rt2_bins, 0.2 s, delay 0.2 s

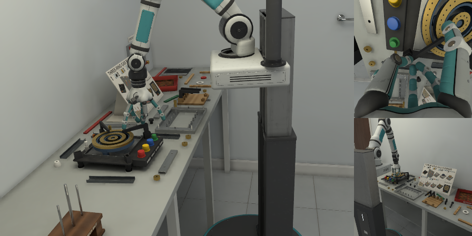R 469 70 128, 4 2 -100, 55 -83 0, 11, tips 0 -13 146, 90 -29 145, 9 11 146, -8 11 146, -89 -29 145. Base. Camera 146 1563 735, 11 -92 -37, -99 -8 -8

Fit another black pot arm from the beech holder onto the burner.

0 120 98 131 129 129 117 223 128 128 128 131 127 125 128 128 128 128 128 128 126 128 126 128 128 128
